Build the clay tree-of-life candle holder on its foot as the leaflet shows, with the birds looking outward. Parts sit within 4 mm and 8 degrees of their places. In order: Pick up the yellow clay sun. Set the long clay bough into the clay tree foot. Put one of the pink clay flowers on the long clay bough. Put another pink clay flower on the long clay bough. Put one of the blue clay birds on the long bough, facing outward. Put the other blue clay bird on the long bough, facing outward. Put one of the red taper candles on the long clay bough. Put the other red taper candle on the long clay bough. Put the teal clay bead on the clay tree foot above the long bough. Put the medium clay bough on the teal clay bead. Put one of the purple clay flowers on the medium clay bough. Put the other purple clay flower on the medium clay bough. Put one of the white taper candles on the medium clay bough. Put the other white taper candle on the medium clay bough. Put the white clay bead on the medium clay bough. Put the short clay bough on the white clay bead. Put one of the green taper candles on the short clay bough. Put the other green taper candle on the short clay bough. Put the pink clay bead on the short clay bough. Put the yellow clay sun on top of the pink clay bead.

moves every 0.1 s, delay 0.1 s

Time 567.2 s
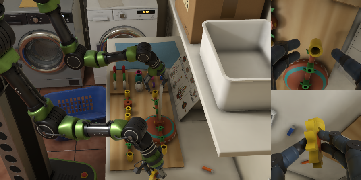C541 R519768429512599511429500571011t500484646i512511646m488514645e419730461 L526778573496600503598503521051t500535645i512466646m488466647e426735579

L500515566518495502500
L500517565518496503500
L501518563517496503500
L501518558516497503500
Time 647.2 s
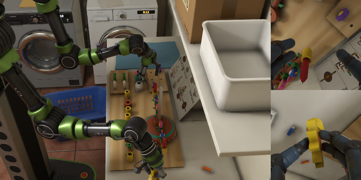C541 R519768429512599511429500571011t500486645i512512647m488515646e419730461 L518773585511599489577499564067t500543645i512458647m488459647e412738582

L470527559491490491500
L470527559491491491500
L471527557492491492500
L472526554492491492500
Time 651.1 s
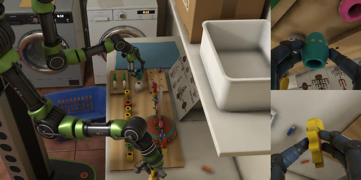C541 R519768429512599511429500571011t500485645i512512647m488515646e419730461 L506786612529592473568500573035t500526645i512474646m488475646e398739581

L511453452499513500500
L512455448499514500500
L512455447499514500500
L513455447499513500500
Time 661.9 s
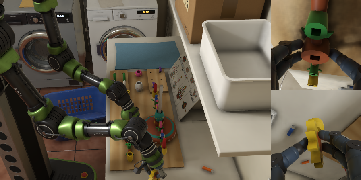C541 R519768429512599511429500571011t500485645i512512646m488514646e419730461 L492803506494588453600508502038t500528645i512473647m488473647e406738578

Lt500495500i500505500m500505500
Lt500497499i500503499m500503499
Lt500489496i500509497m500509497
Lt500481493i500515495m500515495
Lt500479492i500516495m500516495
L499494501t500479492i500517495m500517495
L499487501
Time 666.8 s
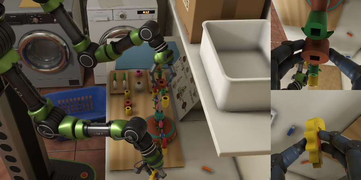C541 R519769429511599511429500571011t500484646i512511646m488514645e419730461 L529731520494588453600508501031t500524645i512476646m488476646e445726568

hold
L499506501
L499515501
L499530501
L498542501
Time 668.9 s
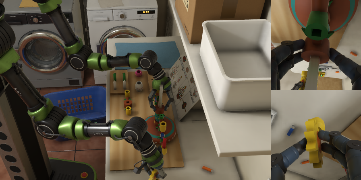C541 R519768429512599511429500571011t500484646i512511646m488514645e419730461 L529768520494588452600507501036t500527645i512474647m488474647e433732572

Lt500503500i500496500m500496500
L499499500t500508500i500493500m500493500
L499497502t500506500
L499491505t500505500
L500485509501499500500i500498500m500498500
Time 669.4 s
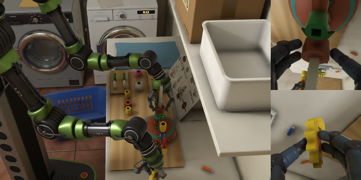C541 R519768429512599511429500571011t500484646i512511646m488514645e419730461 L529768520494588452600507501048t500533645i512468647m488468647e433732572

L503476517504498500500
L506469526508496500500
L511467537511495500500
L515470546514494500500
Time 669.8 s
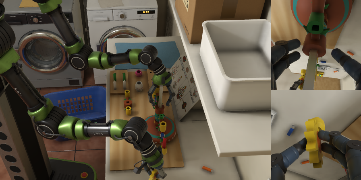C541 R519768429512599511429500571011t500484646i512511646m488514645e419730461 L531761526496590457600507504051t500535645i512467647m488467647e435731572

L518477554515493500500
L520484558516493501500
L519493562516493501500
L519500563516493501500
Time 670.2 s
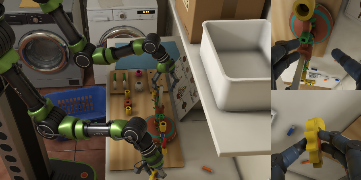C541 R519768429512599511429500571011t500484646i512511646m488514645e419730461 L537754543498596471599506513051t500535645i512467647m488467647e441729573

L516507564516493501500
L513513564516493501500
L509520563515494502500
L506524562515494502500
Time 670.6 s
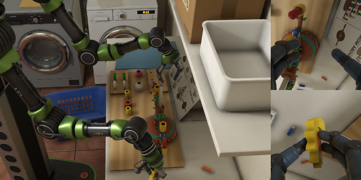C541 R519768429512599511429500571011t500484646i512511646m488514645e419730461 L542757564498599488598504521051t500535645i512467647m488467647e444728577

L503528562515494502500
L500531561515494502500
L498533560515495502500
L496534560514495502500
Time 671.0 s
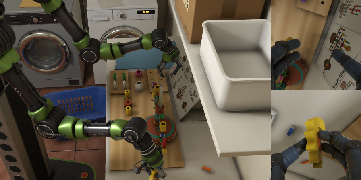C541 R519768429512599511429500571011t500484646i512511646m488514645e419730461 L544766584496600504596503528051t500535645i512467647m488467647e444728580

L494535560514496502500
L492535561514496503500
L491533561514496503500
L491531561514496503500
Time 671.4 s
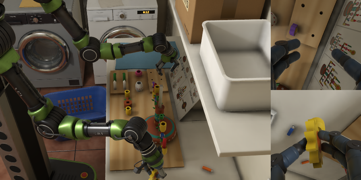C541 R519768429512599511429500571011t500484646i512511646m488514645e419730461 L542777604492598519594502533051t500535645i512467647m488467647e444728584

L492528560513497503500
L493525558512497503500
L495518549510498502500
L496512537507499501500
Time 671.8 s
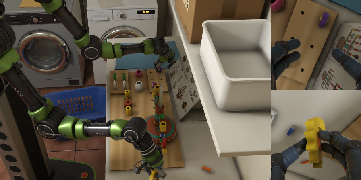C541 R519768429512599511429500571011t500484646i512511646m488514645e419730461 L540787623487594532593500537051t500535645i512467647m488467647e445727588

L497506523505500501500
hold
hold
Rt500521490
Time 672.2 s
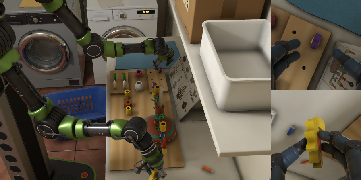C541 R519768429512599511429500571011t500484646i512511646m488514645e419730461 L539789631486592537593500537051t500535645i512467647m488467647e446726589

hold
hold
L498507502499499499500t500492500i500505500m500505500
L497514505t500490500
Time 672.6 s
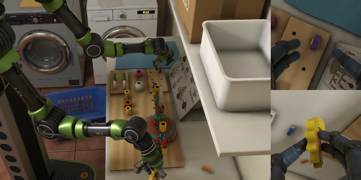C541 R519768429512599511429500571011t500485646i512511646m488514645e419730461 L539789631486592537593500537051t500535645i512467647m488467647e446726590

L495520508t500495500i500505500m500505500
L495522509t500496500i500505500m500505500
L496518507i500505500m500505500
L497513505t500497500i500502500m500502500
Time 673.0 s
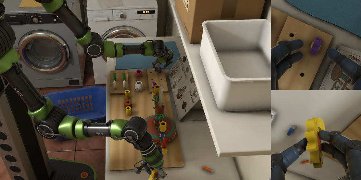C541 R519768429512599511429500571011t500485646i512511646m488514645e419730461 L538796633486592536592499538036t500527645i512473647m488473647e447726591

L498506503t500490497i500507498m500507498
Lt500498500i500502500m500502500
Lt500502501
hold
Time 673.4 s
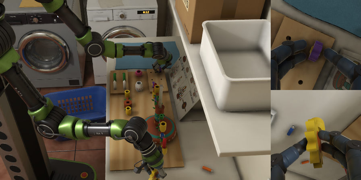C541 R519768429512599511429500571011t500485646i512511646m488514645e419730461 L538798634486592536592499538026t500521644i512477646m488477646e447726591

hold
Lt500495500i500505500m500505500
Lt500495500
Lt500495500i500505500m500505500
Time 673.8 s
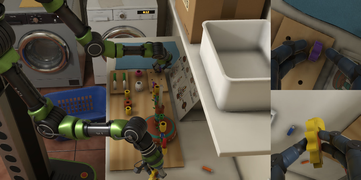C541 R519768429512599511429500571011t500485646i512511646m488514645e419730461 L538798634486592536592499538024t500521645i512480647m488480647e447726591

Lt500495500i500505500m500505500
Lt500495500i500505500m500505500
Lt500495500i500505500m500505500
Lt500495500i500505500m500505500
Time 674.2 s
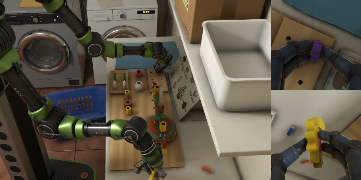C541 R519768429512599511429500571011t500485646i512511646m488514645e419730461 L538798634486592536592499538013t500516646i512485647m488485647e447726591

Lt500497500i500505500m500505500
Lt500497499i500502499m500502499
Lt500491496i500506497m500506497
Lt500486493i500509495m500510495
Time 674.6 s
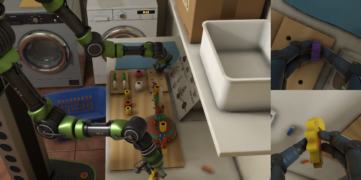C541 R519768429512599511429500571011t500485646i512511646m488514645e419730461 L538798634486592536592499538011t500514646i512487647m488486647e447726591

Lt500485493i500511495m500512495
hold
hold
Li500511496
hold
hold
L498498500
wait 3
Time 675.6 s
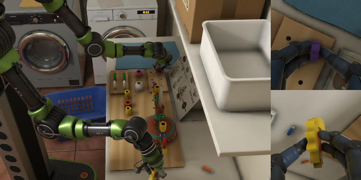C541 R519768429511599511429500571011t500485646i512511646m488514645e419730461 L538798634486592536592499538009t500513645i512487646m488486646e447726591

L499490499
L499481499
L499474498
L498473495
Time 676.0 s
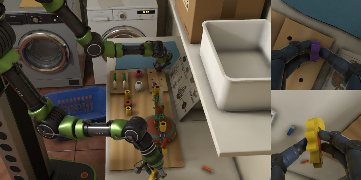C541 R519768429512599511429500571011t500485646i512511646m488514645e419730461 L538794634486592536592499538009t500513645i512487646m488486646e446727591

L496476484501499499500
L492477471502499498500
L487478455503498498500
L481479443503499498500
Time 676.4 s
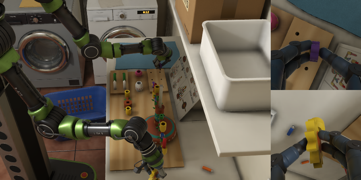C541 R519768430511599511429500571011t500485646i512511646m488514645e419730461 L536787627487592537592497539009t500513645i512487646m488486646e441729587

L476479436502499498500
L472480433502500498500
L470481433502500498500
L468482434
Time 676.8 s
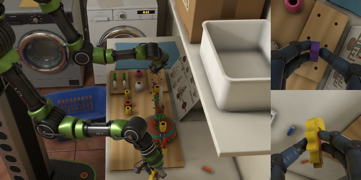C541 R519768429511599511429500571011t500485646i512511646m488514645e419730461 L529780606490591540592493539009t500513645i512487646m488486646e431733580

L467482435501501499500
L466483435501501499500
L466483435501502500500
L466482435501502500500
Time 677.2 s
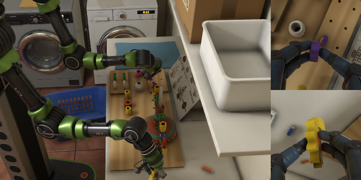C541 R519768429511599511429500571011t500485646i512511646m488514645e419730461 L518775585492591541592491538009t500513645i512487646m488486646e423736576

L467482434500503501500
L468481434500503501500
L470481434500504501500
L472481434499504501500
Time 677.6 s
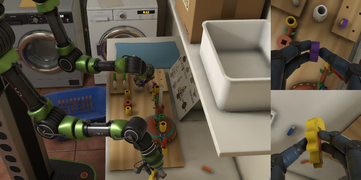C541 R519768429511599511429500571011t500485646i512511646m488514645e419730461 L508769564493590542594491534009t500513645i512487646m488486646e419736572

L475480433499504502500
L480480432499505502500
L487479432499505502500
L494478433499505502500
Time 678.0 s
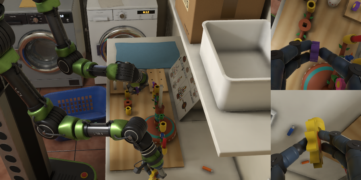C541 R519768429512599511429500571011t500485646i512511646m488514645e419730461 L502762542495591542595492529009t500513645i512487646m488486646e422735565

L504478435498505502500
L513478438498506502500
L525480443498506503500
L535481448498506502500
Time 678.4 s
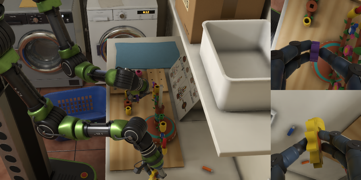C541 R519768429512599511429500571011t500485646i512511646m488514645e419730461 L505756521495591542597495523009t500513645i512487646m488486646e430729552

L545483453498506502500
L551485459497506502500
L551489468497506502500
L547493477497506502500
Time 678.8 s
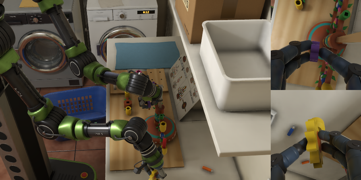C541 R519769429512599511429500571011t500485646i512511646m488514645e419730461 L520751507495591540599498517009t500513645i512487646m488486646e444717540

L534499486t500488495i500512496m500513495
L521504493498503500500
hold
L503503501
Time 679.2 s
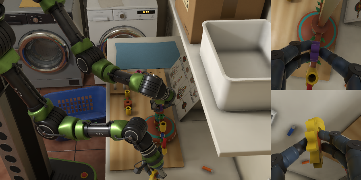C541 R519769429512599511429500571011t500485646i512511646m488514645e419730461 L530752503495592539599500513009t500513645i512487646m488487646e450710536

hold
hold
hold
hold
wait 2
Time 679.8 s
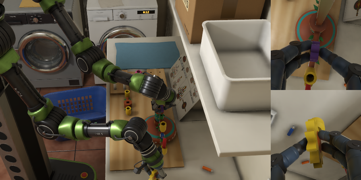C541 R519769429512599511429500571011t500485646i512511646m488514645e419730461 L530752503496592539599499513009t500513645i512487646m488487646e450710536

L499499503
hold
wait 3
L499500501500501501500
L500502501499503504500
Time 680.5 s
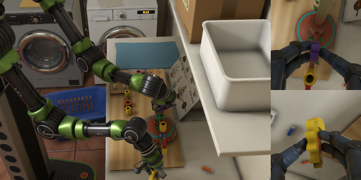C541 R519769429512599511429500571011t500485646i512511646m488514645e419730461 L530752503496592539599499513009t500513645i512487646m488487646e450710537

L500504501498504505500
L500506501
L499506502499502502500
L499506502
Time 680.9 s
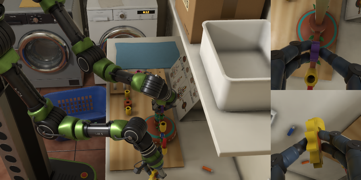C541 R519769429512599511429500571011t500485646i512511646m488514645e419730461 L530754503493592538599504509009t500513645i512487646m488487646e451710537

L499506502
L499506501
L499507501
L499507501
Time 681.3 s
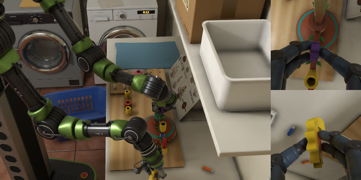C541 R519768429512599511429500571011t500485646i512511646m488514645e419730461 L530756503493592538600504509009t500513645i512487646m488487646e451710537

L499505502
L499503502
hold
hold
